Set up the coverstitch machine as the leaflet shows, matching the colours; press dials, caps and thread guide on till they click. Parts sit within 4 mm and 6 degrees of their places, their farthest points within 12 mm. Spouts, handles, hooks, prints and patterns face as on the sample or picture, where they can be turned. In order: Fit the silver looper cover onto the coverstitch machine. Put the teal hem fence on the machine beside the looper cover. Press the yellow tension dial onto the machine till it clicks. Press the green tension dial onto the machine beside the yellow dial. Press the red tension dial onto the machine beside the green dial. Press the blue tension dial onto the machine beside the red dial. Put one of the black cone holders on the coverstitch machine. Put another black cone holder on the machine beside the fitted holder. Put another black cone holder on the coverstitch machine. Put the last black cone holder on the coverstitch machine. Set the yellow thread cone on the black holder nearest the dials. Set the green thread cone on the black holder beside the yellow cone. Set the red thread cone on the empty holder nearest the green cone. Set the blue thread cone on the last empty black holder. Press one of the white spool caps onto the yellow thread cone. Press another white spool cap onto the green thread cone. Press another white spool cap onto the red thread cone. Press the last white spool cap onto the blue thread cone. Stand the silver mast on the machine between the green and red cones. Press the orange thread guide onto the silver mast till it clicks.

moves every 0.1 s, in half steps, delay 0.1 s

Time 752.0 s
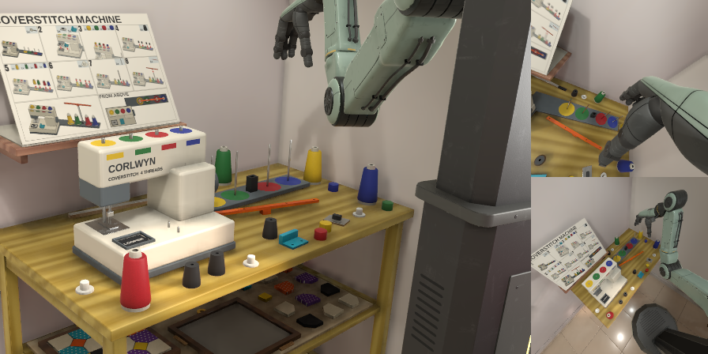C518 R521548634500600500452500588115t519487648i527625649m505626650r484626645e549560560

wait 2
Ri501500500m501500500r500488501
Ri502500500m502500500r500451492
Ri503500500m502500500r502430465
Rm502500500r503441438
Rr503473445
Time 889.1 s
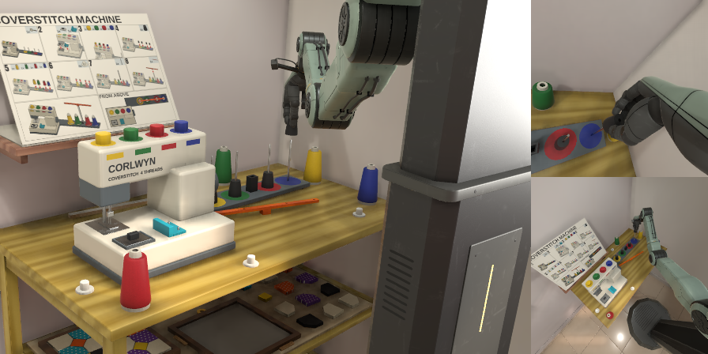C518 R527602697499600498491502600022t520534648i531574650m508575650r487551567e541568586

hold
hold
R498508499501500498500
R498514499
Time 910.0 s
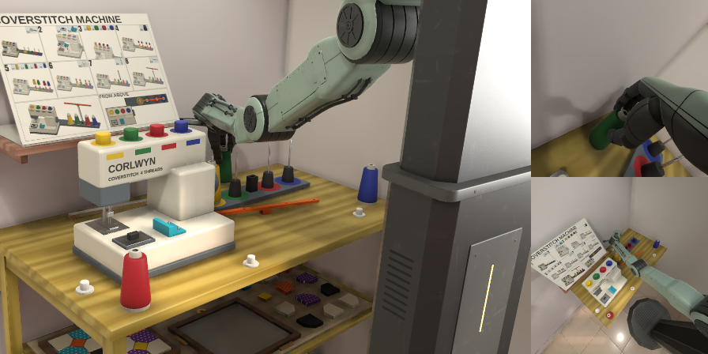C518 R477631696509594533524466591039t520526648i531584649m508585649r487549571e508574573

R501472496
R503462492500498500500
R508456483500494500500i499492499r500502498
R512456474500492500500
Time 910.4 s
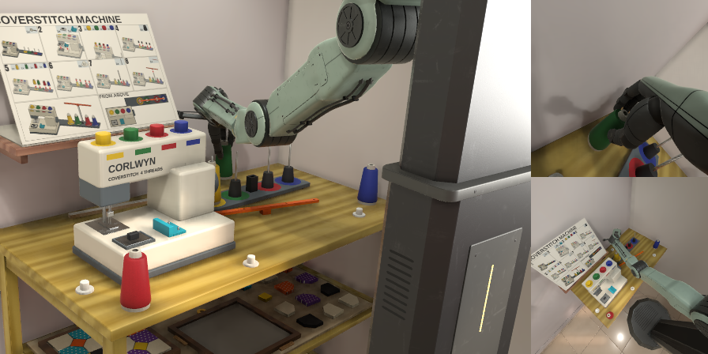C518 R477625695509594533523466591039t520526648i531584649m508585649r486550569e509577571

R515458471500492500500
R516454467500490500500
R518446461501488498500
R520440455501486498500
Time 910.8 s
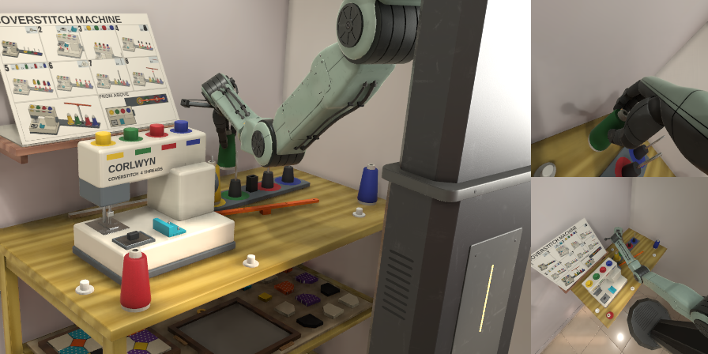C518 R480614688506594534515466593039t520526648i531584650m508585649r486552567e515589563

R521434450498484499500
R523426444498484499500
R525426438498484499500
R524434433498482499500
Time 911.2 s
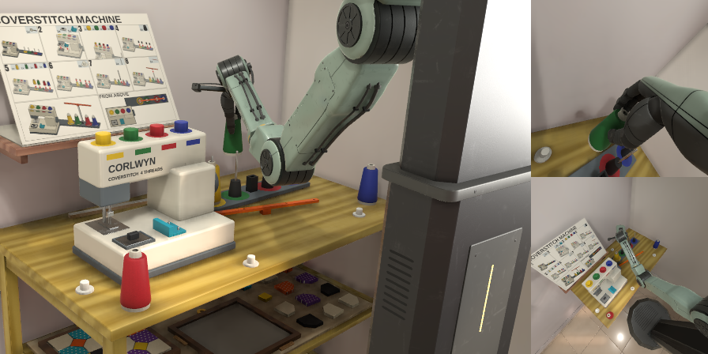C518 R484600678503594535505465593039t520526648i531584650m508585649r486552567e519594559

R517450435497484500500
R510474442497488500500
R504490455497492500500
R500498467497494500500
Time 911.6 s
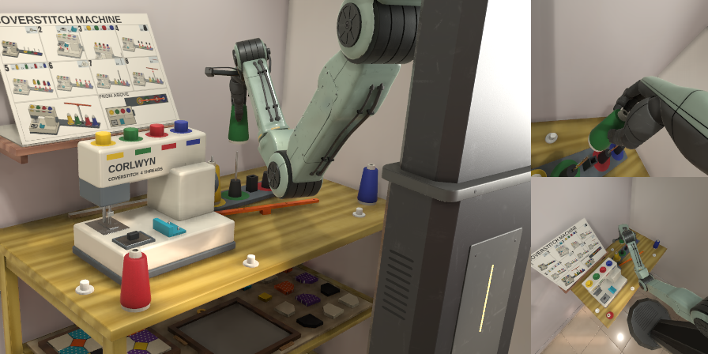C518 R488589663499594535494465594039t520526648i531584650m508585649r486552567e523599554

R500502477
R500502487500498500500
R501500493
hold
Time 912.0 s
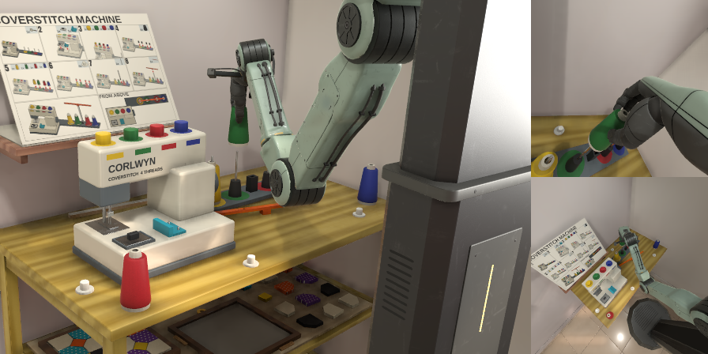C518 R488589658497594534491466593039t520526648i531584650m508585649r486552567e524601551

hold
hold
R500510500496500502500
R500518500494500505500
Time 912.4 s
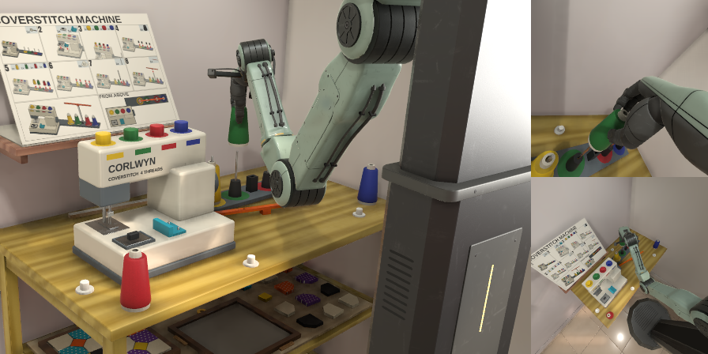C518 R488589657497594534491466594039t520526648i531584650m508585649r486552567e524602551

R502520501495500504500
R502518501
R500518500499500502500
R500518500
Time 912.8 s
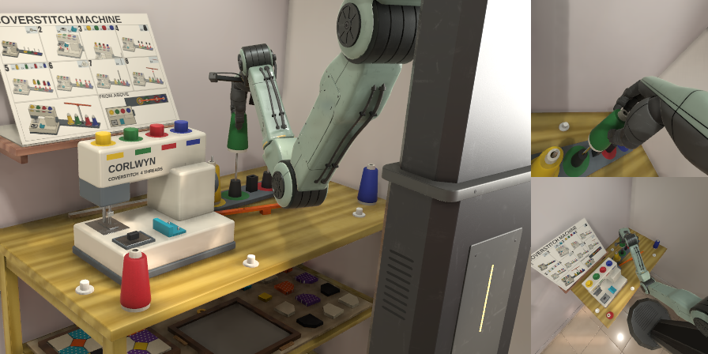C518 R488594657495595531492469595039t520526648i531584650m508585649r486552567e525602550

R500524500
R500534500
R498548499
R500562497
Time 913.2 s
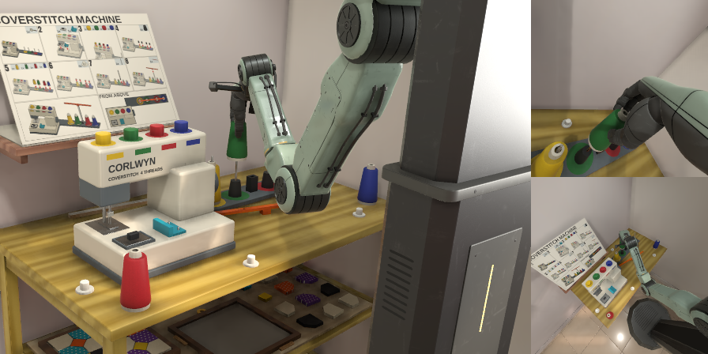C518 R488601658495595530492469595039t520526648i531584650m508585649r486552567e527604548

R501570498
R500574500
R500572500
R500564500
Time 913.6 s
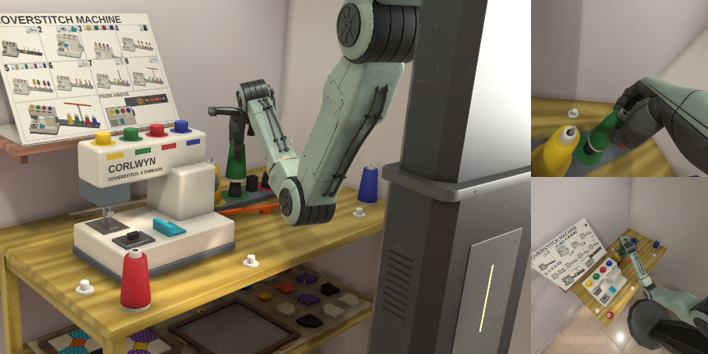C518 R488617657495595530492469595039t520526648i531584650m508585649r486552567e529608541

R501548498
R501530498
R500518500
R500510500
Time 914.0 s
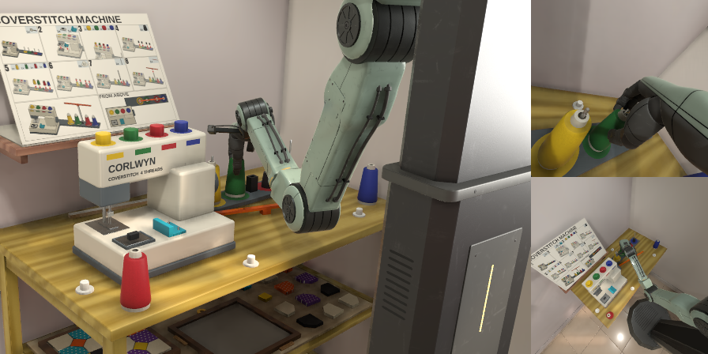C518 R488626657495595530492469595039t520526648i531584650m508585649r486552567e531610537

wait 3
R500504500t501509498i500496499m500496499
Rt500499500i500499500m500499500
Ri500501500m500501500
hold
Rt501500500i500501500m500501500
Rt500499500i500501500m500501500
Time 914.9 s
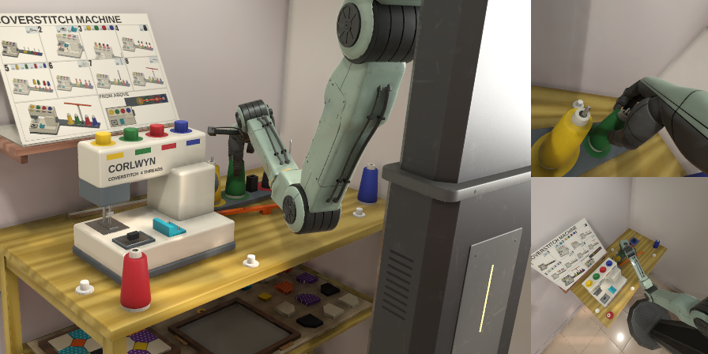C518 R488627657495595531492469595043t519524649i531585650m508586649r486552567e531610537

Rt500495500i500506500m500505500r500500501
Rt500492500i499510500m500509500r500498505
Rt500495500i500507500m500506501r500496508
Rt500499500i500503500r500497508
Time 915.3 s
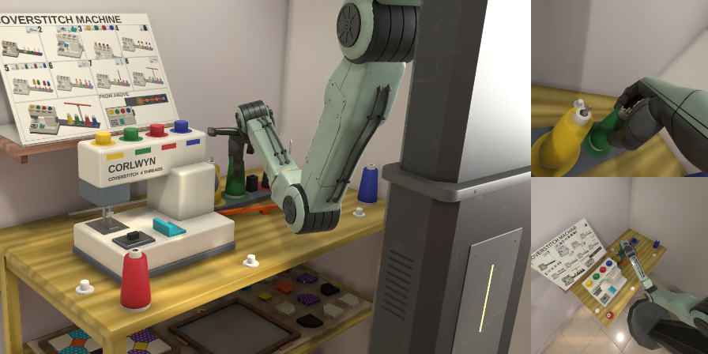C518 R488627657495595530492469595053t520520649i531591650m508591649r486552569e531610537

Rr500499506
Rr500500505
hold
hold
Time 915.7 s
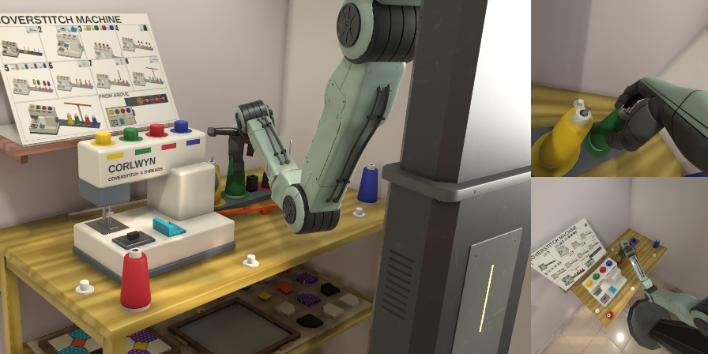C518 R488627657495595530492469595057t520518648i531594650m509594650r487549579e531610537

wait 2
R500494500
R500484500
R500468500
R500448500
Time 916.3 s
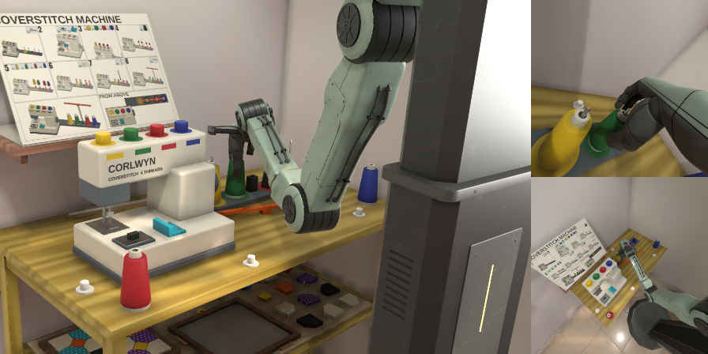C518 R488626657495595531492469595057t520518649i531594650m509594650r487549579e531610537

R500436497
R501434496500498500500
R503448477500490500500t500498500i500502500m500502500
R505472445498478499500
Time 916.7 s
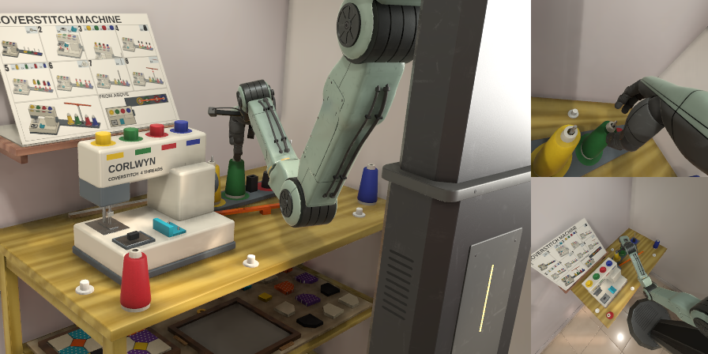C518 R488613657494595531491469595057t520518649i531594650m509594650r487549579e529608541

R507488422497470500500
R509494411497464500500
R511496407497464500500
R512498406497464500500
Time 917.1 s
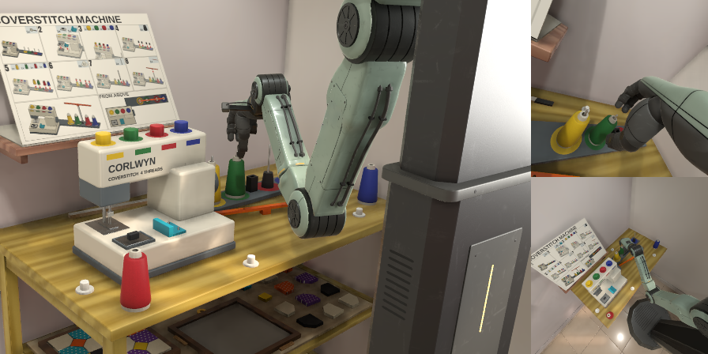C518 R490608641488595528472470591060t520517648i531596650m509596650r486549579e535612533

R514496404496462499500
R515494403496462499500
R516492401497464500500
R516492401496464499500
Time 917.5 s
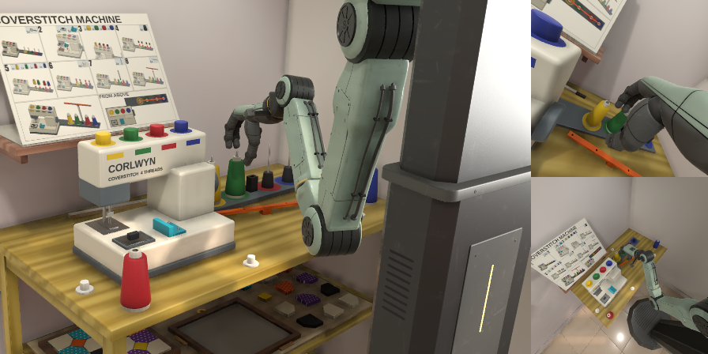C518 R493607617481596522445471578060t520517648i531596650m509596650r486549579e543617519

R515492403496462499500
R511492405494462501500
R507494406494462501500
R501498410496462499500
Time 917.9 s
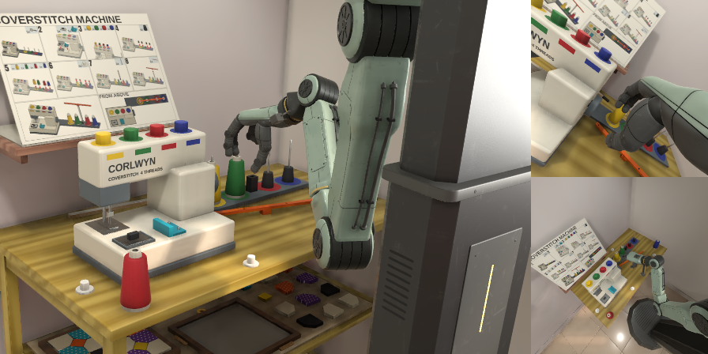C518 R495605598476596516427472562060t520517648i531596650m509596650r486549579e545618513

R495504415496464499500
R486508421494464498500
R477512422494462498500
R470516421496462499500
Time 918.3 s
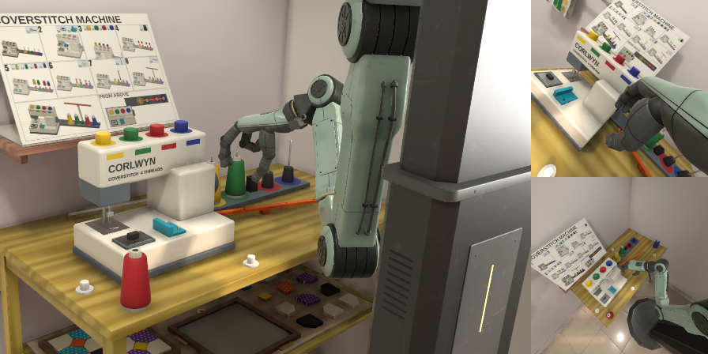C518 R494605578474596508413473541060t520517648i531596650m509596650r486549579e547619507

R463518421497464498500
R455518417497464498500
R447518416498464499500
R441520416498466499500
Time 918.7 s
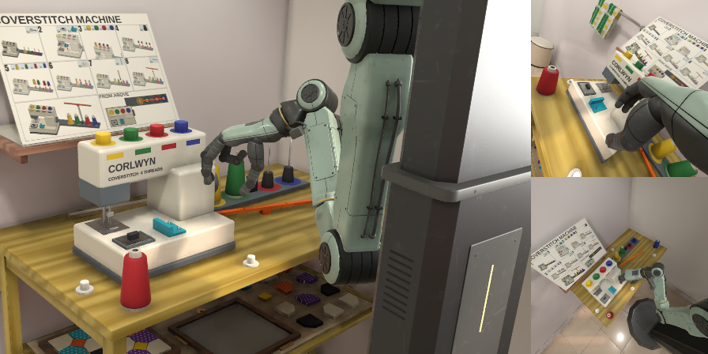C518 R486608560475597499404476515060t520517648i531596650m509596650r487549579e547619501

R438520417498468499500
R435516417498470499500
R435516417501474498500
R437514418503476500500
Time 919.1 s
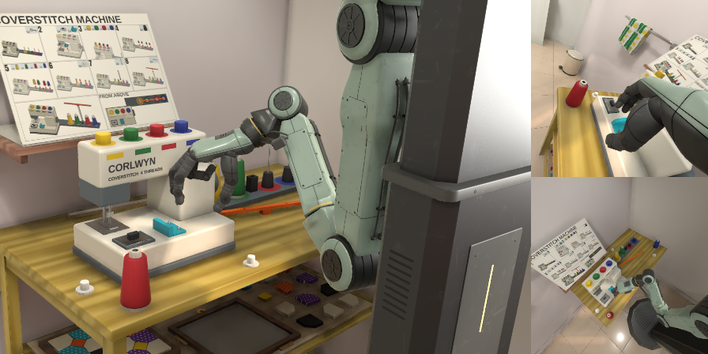C518 R473612541478597494403478491060t520517648i531596650m509596650r487549579e548619498

R437512418502476501500
R438512417500476500500
R443512420500476500500
R450510431502480501500
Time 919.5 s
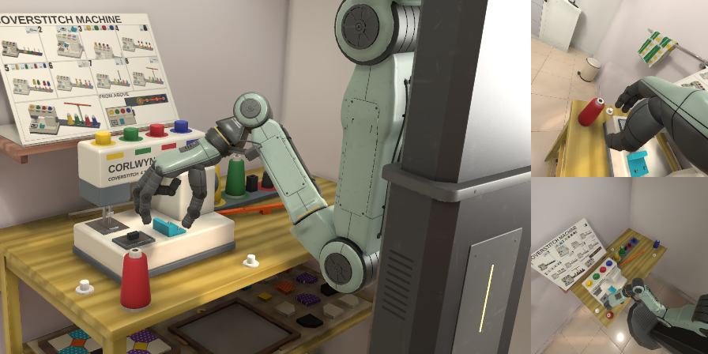C518 R459615523482598493406480472060t520517648i531596650m509596650r486549579e548619498

R462506445502484501500
R475504460500488500500
R482504474499494502500
R488502486499496502500
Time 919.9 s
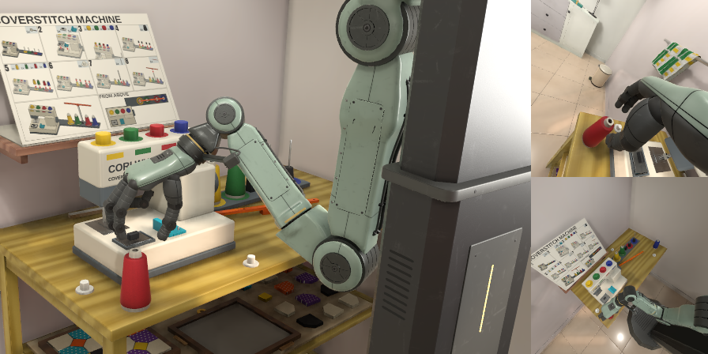C518 R451617511483598492410482460060t520517648i531596650m509596650r487549579e545619500

R495502491
hold
R498500499
hold
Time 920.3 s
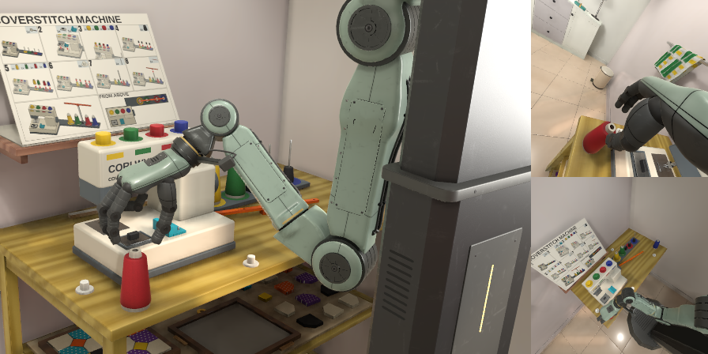C518 R449617508483598492411481458060t520517648i531596650m509596650r486549579e544619500

hold
R499514502
R499530504
R500542503
R500548500
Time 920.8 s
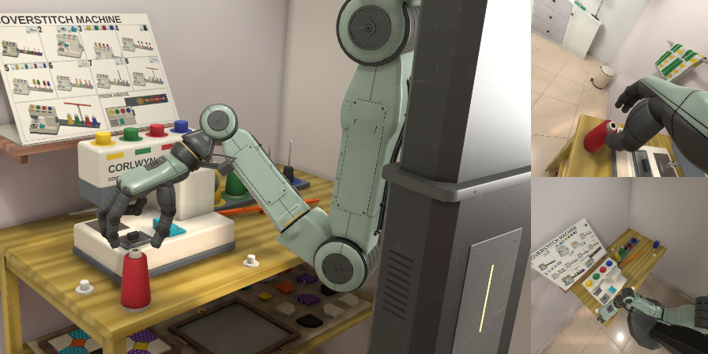C518 R449620509483598491411481458060t520517648i531596650m509596650r486549579e546619499

R500540500502498501500
R500530500t500502500i500498500m500498500
R499520502500500500500t500505500i500495500m500495500
R500512500t500505500i500495500m500495500
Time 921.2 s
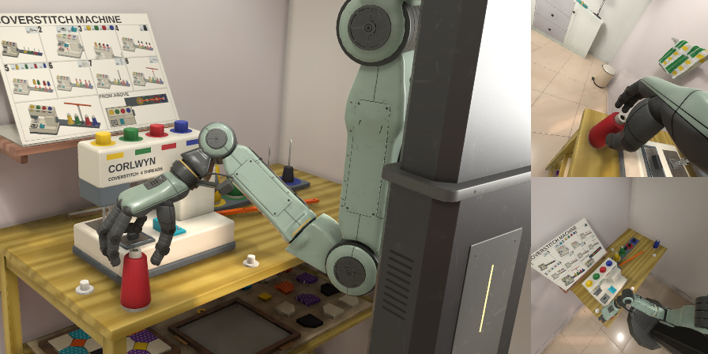C518 R449629509483598492412481457060t520517648i531595650m509596650r486549579e551619497

Rt500504500i500495500m500495500
Rt500504500i500495500m500495500
Ri500495500m500495500
Rt500503500i500495500m500495500
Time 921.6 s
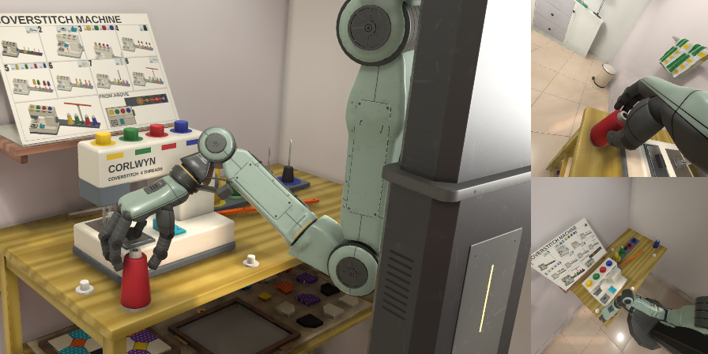C518 R449631509483598492411481458047t520522649i531589650m508589650r486549579e551619496

Rt500504500i500495500m500495500
Rt500504500i500495500m500494500
Rt500499500i500495500m500499500
Rt500504499i500498499m500498499
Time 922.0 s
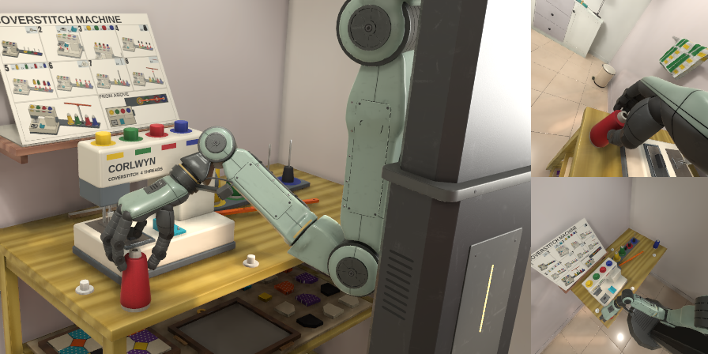C518 R449631509483598492411481458040t520524649i531583650m508584650r486549579e551619496

Rt500511498i499496499m499495498r500500498
Rt501518496i499494498m499493497r500500496
Rt501514498i499495499m500494498
Ri499494499r500500496
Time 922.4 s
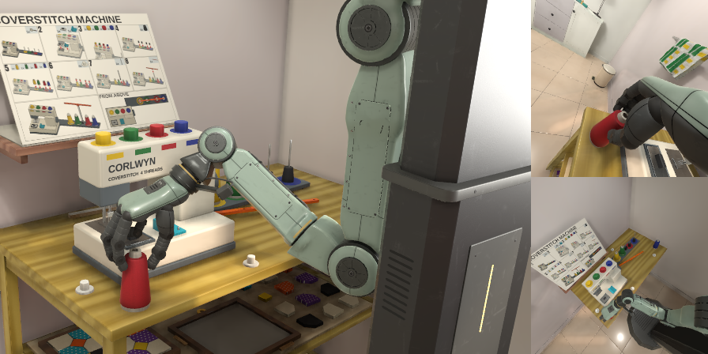C518 R449631509483598492411481458037t520526648i531582650m508583650r487549577e551619496

Rt501513498m500493498r500500497
Rr500500497
R500498500t501514497r500501497
R500490500i499493498r500501497
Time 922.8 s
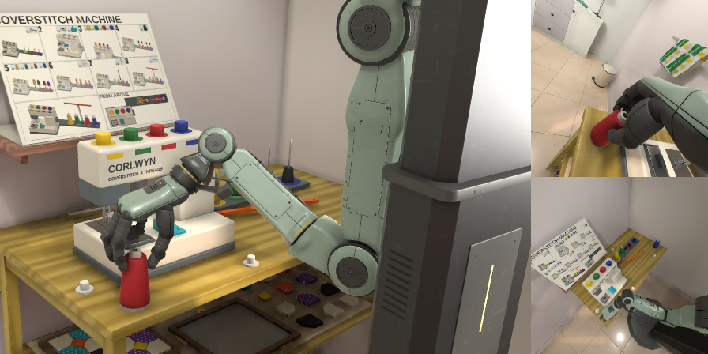C518 R449631509483598492411481458037t520526649i531582650m508583650r487549573e551619496

R502482501t501515497r500501497
R503474502r500501497
R507466508500502500500
R520456526499506502500t501517497m500492498r500501498
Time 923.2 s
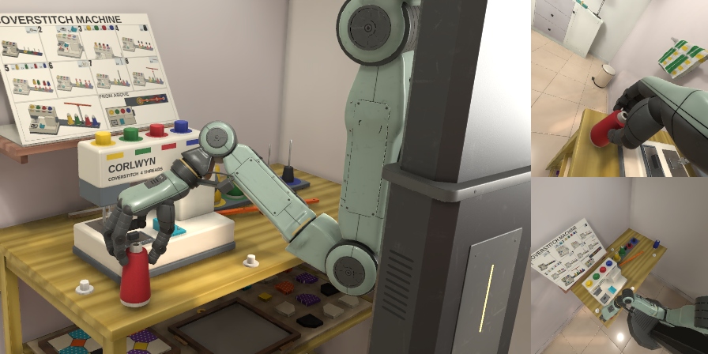C518 R449627509483598492411481458037t520526648i531582650m508583650r486550569e550619497

R537452547496510502500t501518496i499492498m500491497r500501499
R551456562496514502500
R559460571496516502500
R561466575496518502500
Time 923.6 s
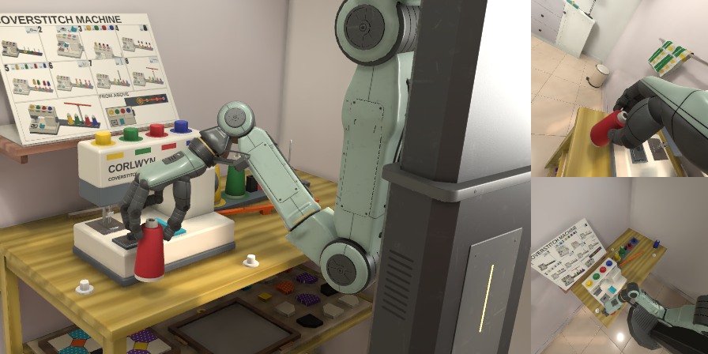C518 R456617518480598491409478465037t520526648i531581650m508582650r486551567e549619498

R560472577498518503500
R560476579499518502500
R560478579499520502500
R559480584499522502500
